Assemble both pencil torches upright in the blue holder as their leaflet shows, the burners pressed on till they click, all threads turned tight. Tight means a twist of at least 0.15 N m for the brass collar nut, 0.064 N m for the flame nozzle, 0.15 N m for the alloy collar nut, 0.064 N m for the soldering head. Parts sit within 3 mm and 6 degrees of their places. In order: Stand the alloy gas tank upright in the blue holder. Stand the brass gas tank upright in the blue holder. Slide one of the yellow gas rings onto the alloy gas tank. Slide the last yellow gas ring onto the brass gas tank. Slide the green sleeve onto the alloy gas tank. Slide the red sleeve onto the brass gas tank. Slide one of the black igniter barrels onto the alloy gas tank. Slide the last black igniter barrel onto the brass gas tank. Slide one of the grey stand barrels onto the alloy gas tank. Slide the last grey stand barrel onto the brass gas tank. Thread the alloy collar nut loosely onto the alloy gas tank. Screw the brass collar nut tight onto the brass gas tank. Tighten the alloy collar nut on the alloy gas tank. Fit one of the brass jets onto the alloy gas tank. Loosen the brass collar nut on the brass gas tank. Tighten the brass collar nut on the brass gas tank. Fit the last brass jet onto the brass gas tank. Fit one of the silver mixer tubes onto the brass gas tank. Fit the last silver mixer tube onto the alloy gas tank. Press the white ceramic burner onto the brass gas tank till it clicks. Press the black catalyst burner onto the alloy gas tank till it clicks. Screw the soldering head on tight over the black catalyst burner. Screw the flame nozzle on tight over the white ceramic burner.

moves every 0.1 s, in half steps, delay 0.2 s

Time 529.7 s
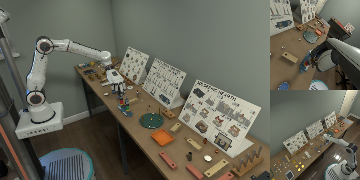C529 R457677563500600500556500417013t518548676i534584678m509581677r486561579l469559572e349571546

R497500497500472500500t499500500i500501500m500501500
R499500496500450500500t499499500i500501500
R500500498500434500500t499499499i500502500m500502500
R500498498501428498500t500498499i500502500m500503500
R500496498501432498500t501495500i499506500m500508500r500499502l500499502
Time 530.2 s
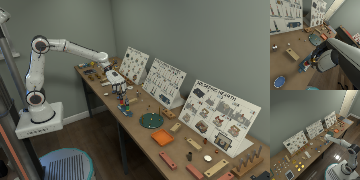C529 R457677563499600499578500437017t518546677i535586678m509582678r486560580l469559572e345569543

R500494500501448498500t502494501m500508501r500496504
R500494500501468498500t503497501i499503500r500498509l501497507
R500496498501484498500m500502500r500499506l501498505
Rt502501500r500500505l501498508
Ri500499500r500500503
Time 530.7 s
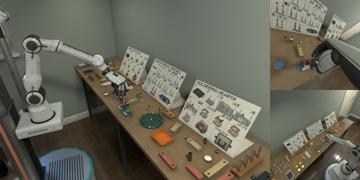C529 R458677563499600499598500480029t520541677i534592678m509591678r486557586l469557577e337566537

Rr500500503l501499505
Rt500503500i500496500m500498500r500500505
Rt500505500i500494500m500495500
Rt500505500i500494500
Rt500505500i500494500m500495500
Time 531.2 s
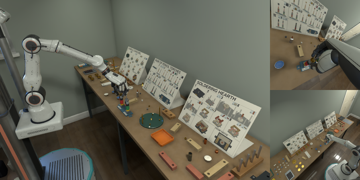C529 R458677563500600500598500480023t521544677i533588678m509589678r486557593l470555584e336566536

Rt500499500i500499499m500495500
Rt500499500m500495500
Rm500495500
Rm500495500
Rt501506499i500499500m500499500
